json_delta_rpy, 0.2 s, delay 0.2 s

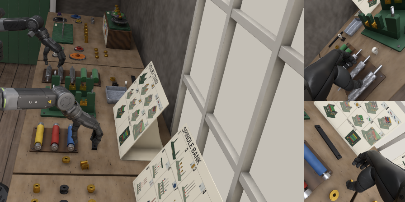R 616 -182 92, -2 1 -100, 83 55 -1, 50, tips 15 14 124, 21 79 126, 4 80 125, -12 80 122, -27 82 109. L 288 464 91, 1 -1 -100, -100 3 -1, 50, tips 15 -14 125, 21 -80 126, 4 -80 126, -12 -80 122, -28 -82 109. Base. Camera 856 -1422 918, -1 90 -45, 98 9 15

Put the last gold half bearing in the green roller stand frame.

{"right": {"position": {"x": 4.3, "y": -13.9, "z": -18.3}, "rotation": {"roll": -0.3, "pitch": -0.4, "yaw": -3.3}}, "left": {"position": {"x": -6.4, "y": 5.1, "z": -14.8}, "rotation": {"roll": 0.2, "pitch": -0.2, "yaw": 3.6}}}
